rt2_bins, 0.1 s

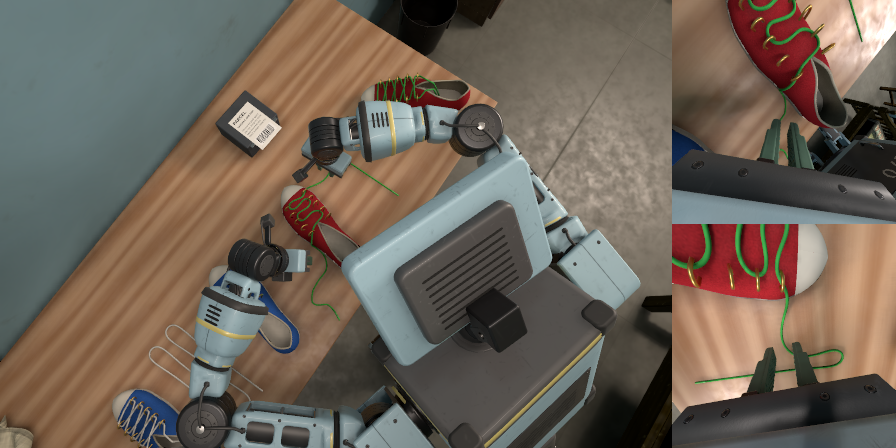R 601 -39 51, -1 0 -100, 95 32 -1, 24. L 451 156 101, -21 -39 -90, -64 -64 42, 12. Base. Camera 321 182 1175, 14 -13 -98, -64 -77 1

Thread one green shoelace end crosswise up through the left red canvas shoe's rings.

0 128 128 128 128 128 128 199 137 126 127 121 121 117 228 128 128 128
